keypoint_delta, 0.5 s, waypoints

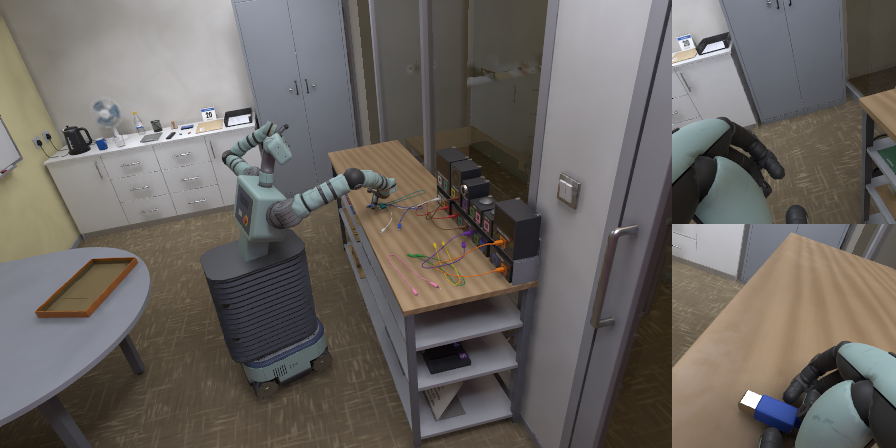R 49 1012 1924, -45 89 2, 6 0 100, 14, tips 14 21 91, 14 59 92, 5 36 62. L -377 771 2327, 48 85 19, 37 0 -93, 15, tips 14 -20 91, 14 -59 92, 6 -36 62. Base. Camera 1013, -7 49 87, 99 13 0

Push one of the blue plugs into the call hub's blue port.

R502500500500500507500500493t500505500i500495500m501500500 L501500499499499501499499501t500500500i500500500m500500499 B500500500
